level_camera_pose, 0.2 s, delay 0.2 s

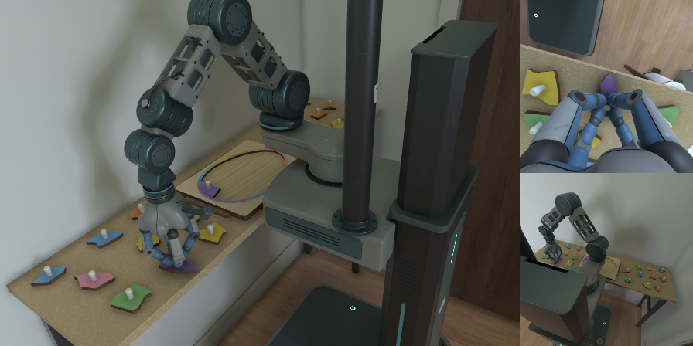R -232 625 700, 0 100 1, -91 0 -41, 9, tips 0 -13 157, 15 0 157, 0 15 157, -13 0 157. Base. Camera 1454, -4 52 85, 100 8 0
R442656425500600501409500459009t500500500i500500500m500500500r500500500 B500500500

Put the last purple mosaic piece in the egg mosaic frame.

R443648427500600501409500459000t500508496i489500494m500488494r511500494
